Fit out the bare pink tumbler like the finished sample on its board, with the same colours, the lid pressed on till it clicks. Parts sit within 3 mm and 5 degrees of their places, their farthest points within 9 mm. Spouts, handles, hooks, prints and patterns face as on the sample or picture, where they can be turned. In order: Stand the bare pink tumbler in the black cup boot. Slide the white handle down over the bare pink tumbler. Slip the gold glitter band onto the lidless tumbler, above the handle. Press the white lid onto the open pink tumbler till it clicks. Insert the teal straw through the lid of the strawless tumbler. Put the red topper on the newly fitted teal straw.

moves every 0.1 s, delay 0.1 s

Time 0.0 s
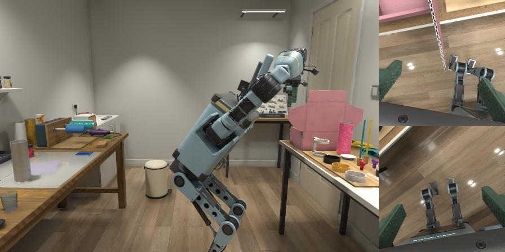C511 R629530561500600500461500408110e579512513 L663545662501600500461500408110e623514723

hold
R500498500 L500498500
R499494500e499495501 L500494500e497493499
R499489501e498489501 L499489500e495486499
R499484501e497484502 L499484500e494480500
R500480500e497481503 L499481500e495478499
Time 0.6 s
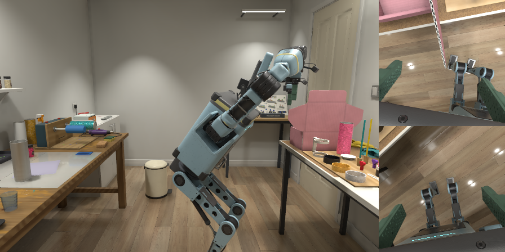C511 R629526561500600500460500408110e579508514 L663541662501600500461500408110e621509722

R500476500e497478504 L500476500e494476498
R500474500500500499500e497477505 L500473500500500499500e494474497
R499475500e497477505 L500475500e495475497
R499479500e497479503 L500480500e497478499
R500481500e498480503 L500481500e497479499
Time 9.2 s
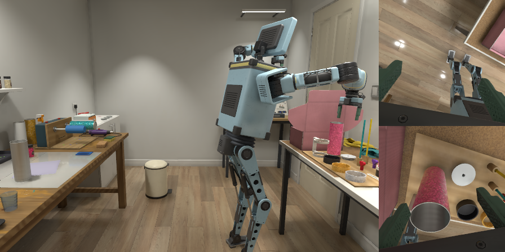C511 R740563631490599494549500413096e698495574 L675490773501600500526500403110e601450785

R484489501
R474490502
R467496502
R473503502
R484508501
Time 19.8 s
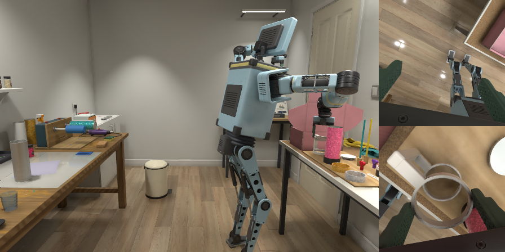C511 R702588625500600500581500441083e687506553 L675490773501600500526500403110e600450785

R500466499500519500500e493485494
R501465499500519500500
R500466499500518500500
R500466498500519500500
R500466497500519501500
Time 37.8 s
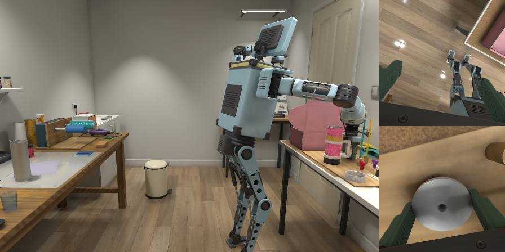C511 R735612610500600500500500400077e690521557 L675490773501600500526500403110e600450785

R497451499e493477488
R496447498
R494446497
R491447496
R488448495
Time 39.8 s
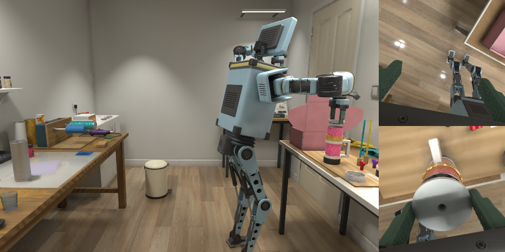C511 R702563591500600500500500400077e655511530 L675490773501600500526500403110e600450785

R501512500
R500512500
R500512500
R500512500
R499514500
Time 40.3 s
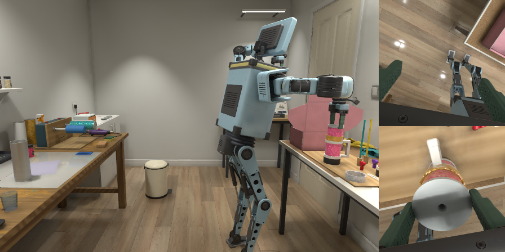C511 R702568592500600500500500400077e655511530 L675490774501600500526500403110e600449785

R499515499
R500513499
hold
hold
R500504499
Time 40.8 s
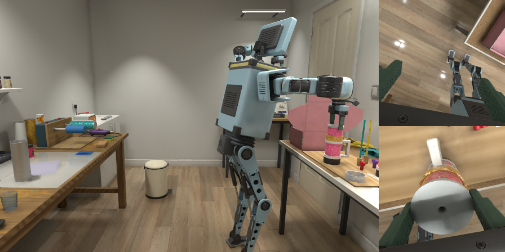C511 R702570592500600500500500400077e655511530 L675490774501600500526500403110e601450785

R500500499500501501500
R501499500500505501500
R502499501500510501500
R503498503499514500500
R504498503499517500500
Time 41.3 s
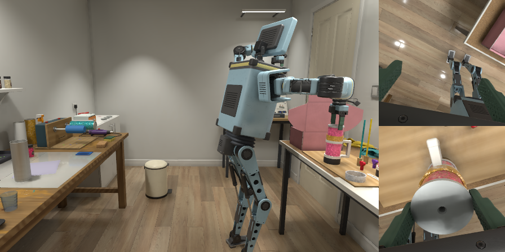C511 R703570592500600500486500401077e656511530 L675490773501600500526500403110e600450785

R506497503500518500500
R506497504500519500500
R505498504500518500500
R505498503500518500500
R505498503500519500500e506495502
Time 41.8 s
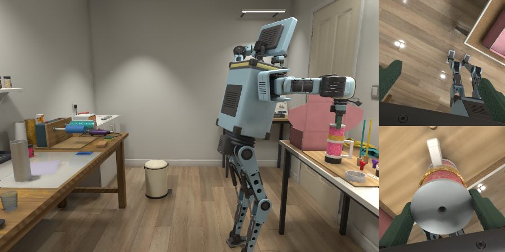C511 R706569594500600500454500411077e659511532 L675490773501600500526500403110e600450785

R505497504500519500500
R505497504500518499500
R504498504500518500500
R505499503500519500500
R505499503500519500500
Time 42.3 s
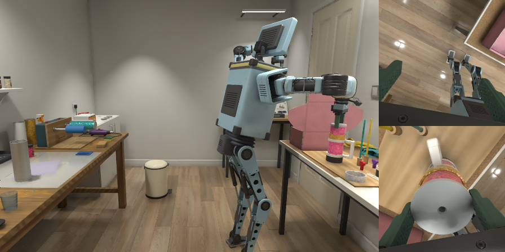C511 R709569596500600500425500433077e662509533 L675490773501600500526500403110e600450785

R505499503500518500500
R505499503500518500500
R505499504500518500500
R505499504499519500500
R505500503499519500500
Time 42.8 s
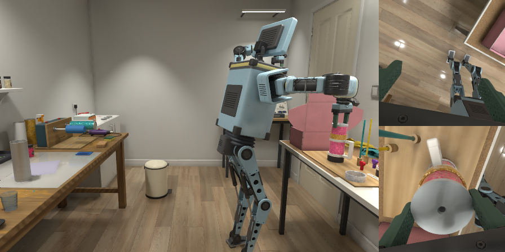C511 R711569598500600500407500463077e665509535 L675490773501600500526500403110e601450785

R505500503500519500500
R504500504500518500500
R504501503500517500500
R504501502500514500500
R503500502500511500500
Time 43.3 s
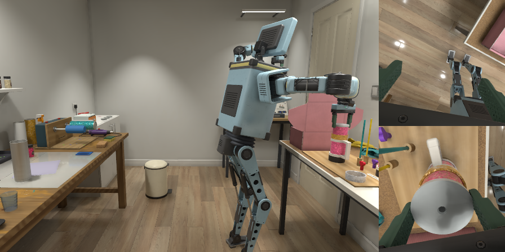C511 R714570599500600500400500495077e668509536 L675490773501600500526500403110e601450785

hold
hold
R500500500500500500500
hold
R500502500500500500516
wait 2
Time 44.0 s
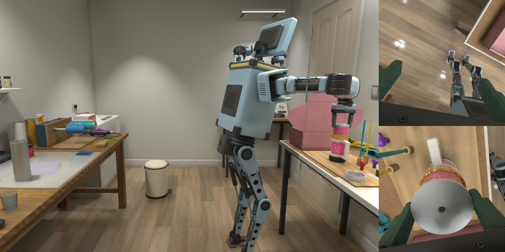C511 R714570600500600500400500500084e668509537 L675490773501600500526500403110e601450785

R500500500
R500498500
R500489500
R501478499500500500481e498492499
R506469494
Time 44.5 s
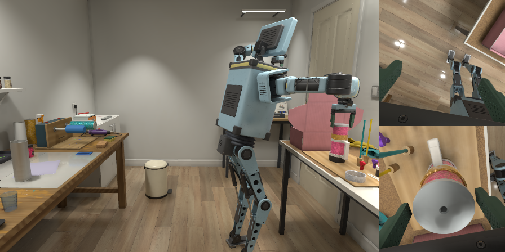C511 R714567599500600500400500500092e668507537 L675490773501600500526500403110e601450785

R512466488500501500468
R520473479
R527480472500500500472
R530487469
R529491471499500500489
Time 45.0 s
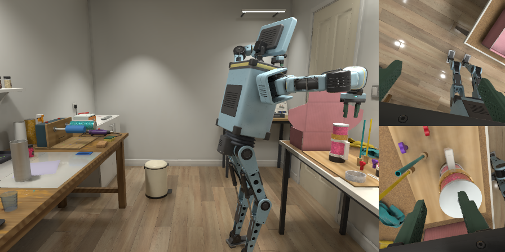C511 R724553589500600501400500500032e667505536 L675490773501600500526500403110e601450785

R521499478
R513505487
R506505494
hold
R500500500
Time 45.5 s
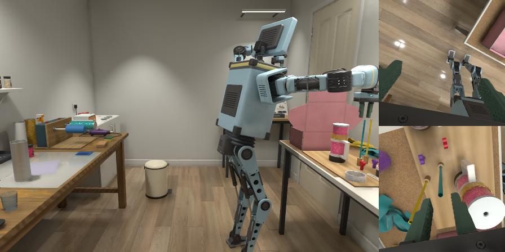C511 R733553581500600500400500501028e669505537 L675490773501600500526500403110e601450785

hold
R500501499
R500505497
R500510495
R500517497
R500523499
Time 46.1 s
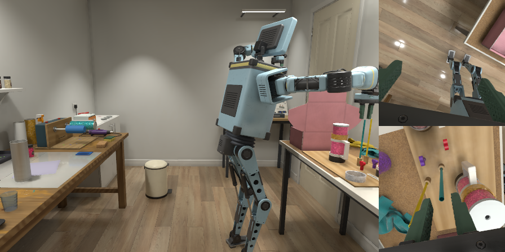C511 R733556580500600499400500501028e668506537 L675490773501600500526500403110e601450785

R500526500
R500523500e500501500
R500514500
hold
R500501500
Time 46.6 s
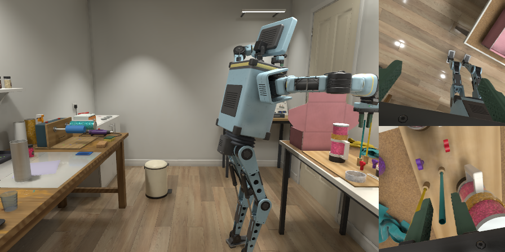C511 R733566580500600499400500500028e668507537 L675490773501600500526500403110e600450785

hold
R500500500500500500472
hold
hold
hold
hold
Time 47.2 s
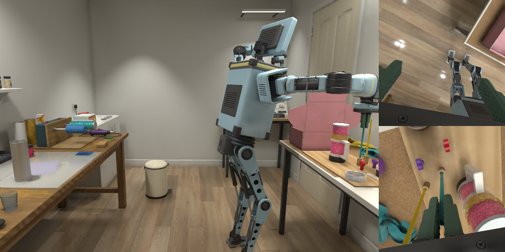C511 R733566580500600499400500500007e668507537 L675490773501600500526500403110e601450785

hold
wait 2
R500488500
R500474500
R500461500
R499455501
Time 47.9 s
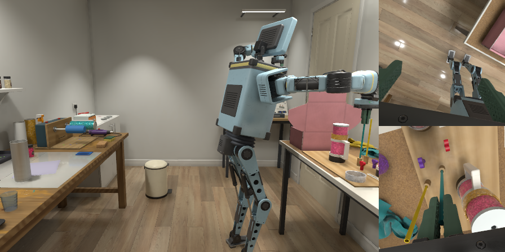C511 R733556579500600500400500501007e668506537 L675490773501600500526500403110e600450785

R500451502
R499450502
R498450503
R496451505e506481507
R494451507
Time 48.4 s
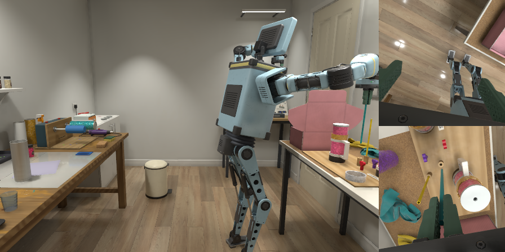C511 R732530581500600499400500501007e670499539 L675490773501600500526500403110e601450785

R492452511
R488457517
R483461523e504478509
R478471530e502478507
R475483533e501485506
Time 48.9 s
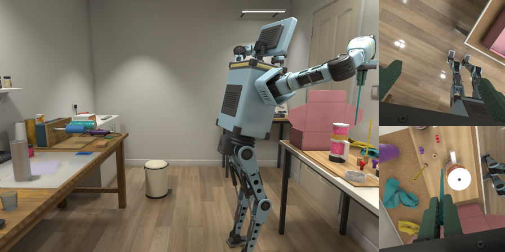C511 R724508591500600499400500501007e673488544 L675490773501600500526500403110e600449785

R480498527
R488508517
R495510507
hold
hold
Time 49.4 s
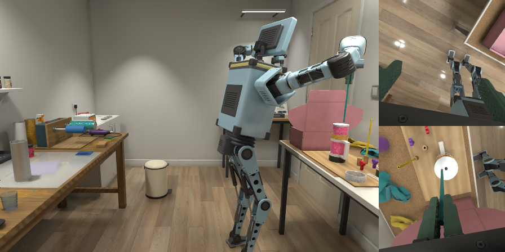C511 R718509600500600499400500501007e673487545 L675490773501600500526500403110e601449785

hold
R493502501
R488505501
R490508501
R496509500
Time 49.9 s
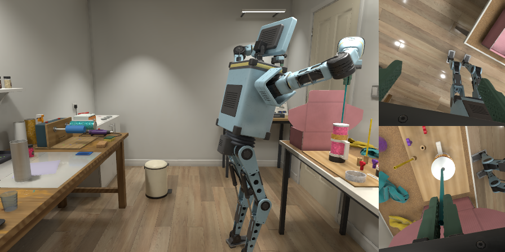C511 R714511600500600499400500501007e672488543 L675490773501600500526500403110e600449785

R500512500
R500512501
R500508500
hold
hold
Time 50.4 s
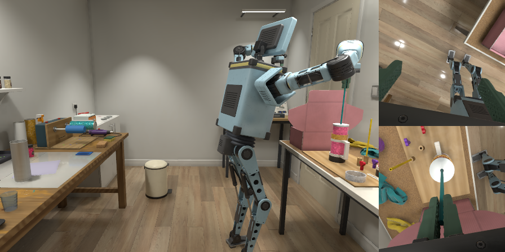C511 R714515600500600499400500501007e671490542 L675490774501600500526500403110e600449785

R500502500
R500504500
R500515500
R500528500
R501539500
R501544500
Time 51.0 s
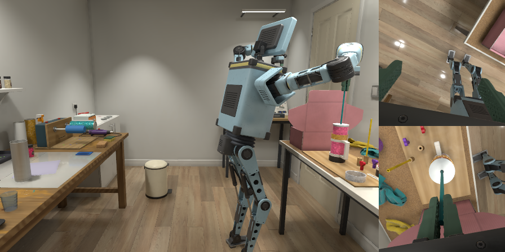C511 R714522600500600499400501501007e671494541 L675490774501600500526500403110e600449785

R500547499e494513493
R500548499
R500547500
R500547500
R500546499
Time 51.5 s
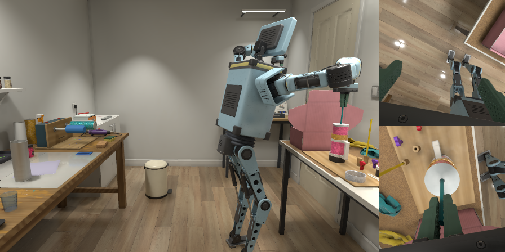C511 R714545600500600499400500501007e669501538 L675490774501600500526500403110e600450785

R500543499
R500535500
R500526499
R500515499
hold
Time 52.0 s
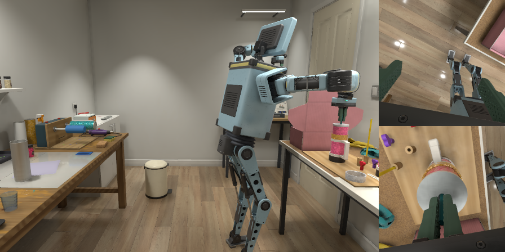C511 R714562600500600500400500500007e668505537 L675490774501600500526500403110e600450785

hold
R500502500
R500500500500500500517
hold
hold
